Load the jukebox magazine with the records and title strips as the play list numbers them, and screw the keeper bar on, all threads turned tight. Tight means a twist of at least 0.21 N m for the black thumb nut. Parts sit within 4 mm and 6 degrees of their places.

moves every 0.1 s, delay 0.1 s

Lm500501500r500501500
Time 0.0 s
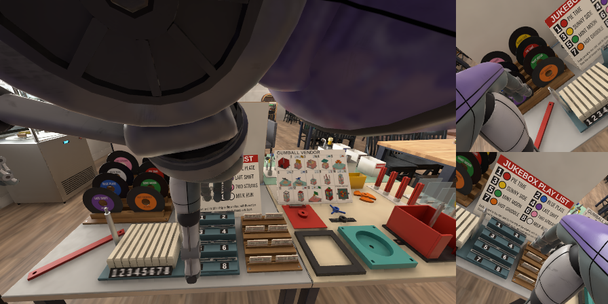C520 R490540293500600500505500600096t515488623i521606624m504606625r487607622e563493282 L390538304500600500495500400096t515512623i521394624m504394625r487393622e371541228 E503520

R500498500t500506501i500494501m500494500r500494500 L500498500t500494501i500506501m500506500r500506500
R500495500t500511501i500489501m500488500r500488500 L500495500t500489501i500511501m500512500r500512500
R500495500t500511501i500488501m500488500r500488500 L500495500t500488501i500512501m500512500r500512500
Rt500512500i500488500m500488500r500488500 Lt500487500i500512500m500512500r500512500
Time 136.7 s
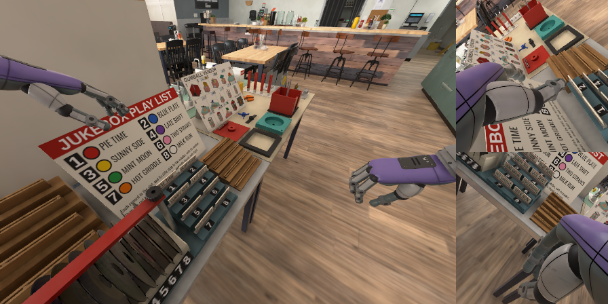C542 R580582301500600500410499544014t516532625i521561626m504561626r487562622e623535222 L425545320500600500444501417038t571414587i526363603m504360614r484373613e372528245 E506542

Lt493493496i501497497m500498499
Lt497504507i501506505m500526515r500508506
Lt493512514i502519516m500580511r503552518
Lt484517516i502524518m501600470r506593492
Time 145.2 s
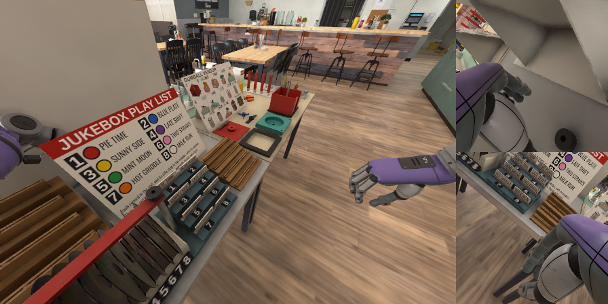C542 R580582301500600500410499544014t516532625i521561626m504561626r487562622e623535222 L384604354493598516419504441096t515512623i521394624m504394625r488394621e381552264 E506542

L500503500t500493501i500503501m500503500r500503500
L500506500t500487501i500508501m500509500r500509500
L500507500t500485501i500511501m500513500r500513500
L500507501t500487500i500513500m500513500r500513500
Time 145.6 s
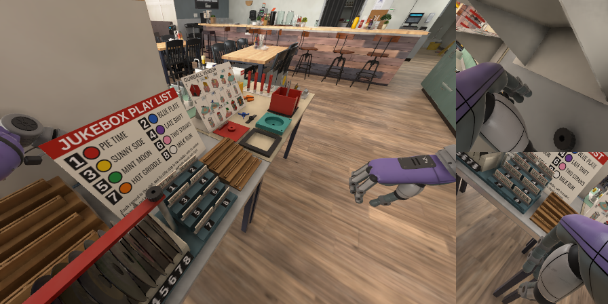C542 R580582301500600500410499544014t516532625i521561626m504561626r487562622e623535222 L384605354493598516419504441087t515502624i521400625m504400625r488400621e382552264 E506542

L501507501t500487500i500512500m500512500r500513500
L501508500t500488500i500512500m500512500r500512500
L500507500i500512500m500512500r500512500
L500507500t500498500i500501500m499500500r500505500
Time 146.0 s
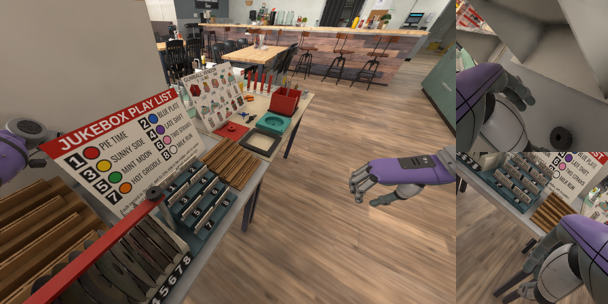C542 R580582301500600500410499544014t516532625i521561626m504561626r487562622e623535222 L385608355493598516419504441058t515488624i521415625m504415625r488415621e382553264 E506542

L500507501t500492499i500502500m499500500r499503500
L500507501t500502500m500501500r499502500
L500507500t500496500i500506500m500504500r500502500
L500507500t500502500i500502500m500502500
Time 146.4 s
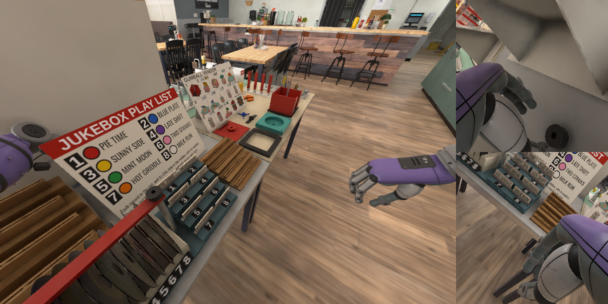C542 R580582301500600500410499544014t516532625i521561626m504561626r487562622e623535222 L385611355493598516419504441047t515481624i521420625m504419625r487421621e383555265 E506542

L500507500t500498500i500501500
L500507500t500501500i500501500m500502500
L500506500t500501500i500501500
L500506500
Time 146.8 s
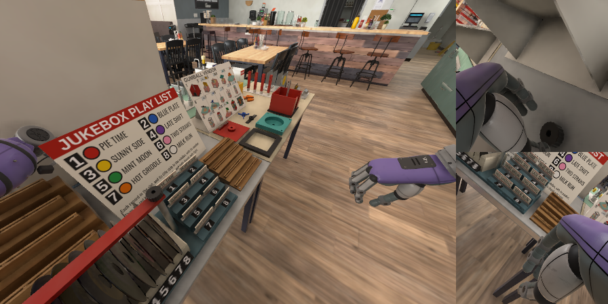C542 R580582301500600500410499544014t516532625i521561626m504561626r487562622e623535222 L385614355493598516419504441045t515482624i521422625m504421625r488422621e384556265 E506542

L500507500m500501500
L500506500
L500506500
L500507500
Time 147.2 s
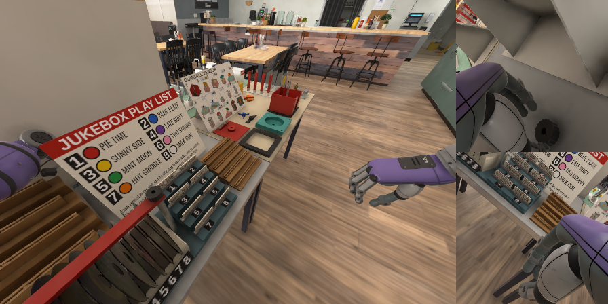C542 R580582301500600500410499544014t516532625i521561626m504561626r487562622e623535222 L385617355493598516419504441045t515483624i521423625m504423625r488422621e384558266 E506542

L500510500
L500511500
L500507500
L501503500
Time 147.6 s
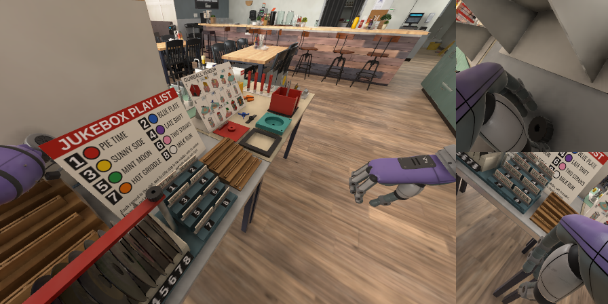C542 R580582301500600500410499544014t516532625i521561626m504561626r487562622e623535222 L385621355493598516419504441045t515483624i521423625m504423625r488422621e386559267 E506542

hold
hold
Lt501498500i500503500m500503500r500503500
Lt501492500i500509500m500508500r500508500
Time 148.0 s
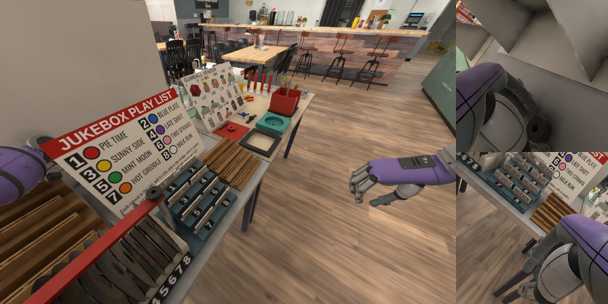C542 R580582301499600500410499544014t516532625i521561626m504561626r487562622e623535222 L385621355493598516419504441045t514483624i521424625m504424625r488423621e385559267 E506542

Lt501488500i500512500m500512500r500512500
Lt500489500i500506500m500505500r500505500
Lt500497500i500504500m500505500r500505500
Lt501498499i500504499m500500499r500505500
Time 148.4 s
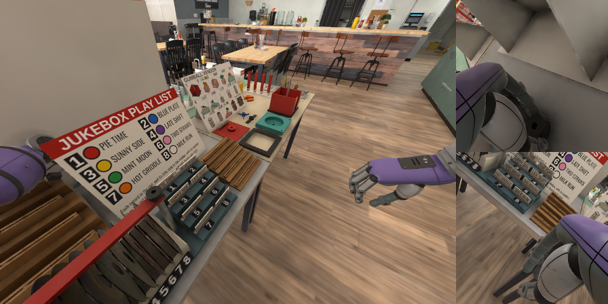C542 R580582301499600500410499544014t516532625i521561626m504561626r487562622e623535222 L385621355493598516419503441028t514476625i521432626m504433625r488433622e385559267 E506542

Lt502492498i500508498m500502499
Lt502485496i499510497m500503499r500503500
L500500500t502484496i499510497
L500492500t502484496i499512497m500504499r500502500
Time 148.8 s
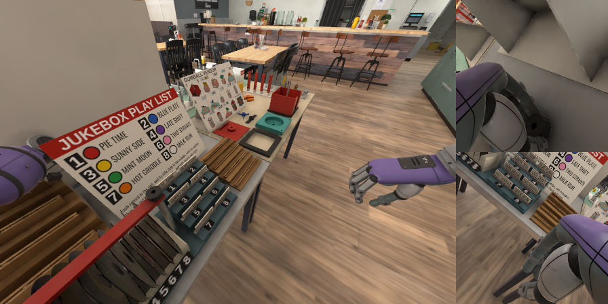C542 R580582301500600500410499544014t516532625i521561626m504561626r487562622e623535222 L385621355493598516419504441025t514474624i521433625m504435624r488438622e385559267 E506542

L499481500
L499469500e491482496
L500461500
L500454500
